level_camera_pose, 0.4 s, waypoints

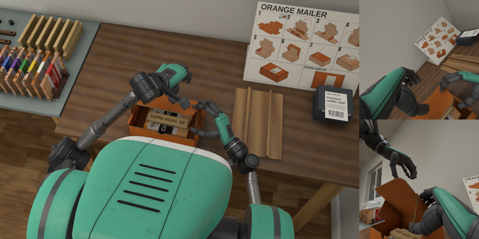R 46 997 611, -85 28 44, 12 -72 68, 60, tips 16 10 125, 21 86 125, 4 86 125, -13 85 122, -28 84 109. L -4 875 637, 11 98 18, -50 21 -84, 61, tips 15 -9 125, 21 -84 125, 4 -85 125, -13 -85 121, -27 -83 111. Base. Camera 1890, 0 85 52, 100 1 0
R512749403415528544512428568060t500500500i500500500m500500500r500500500l500500500 L499719409511598518450521416061t500500500i500500500m500500500r500500500l500500500 B500500500

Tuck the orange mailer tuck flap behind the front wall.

R512749403415529544511428569045t500519498i499487499m501492499r500497500l500498500 L499720408511598518450521416060t500500499r500499500l499496498
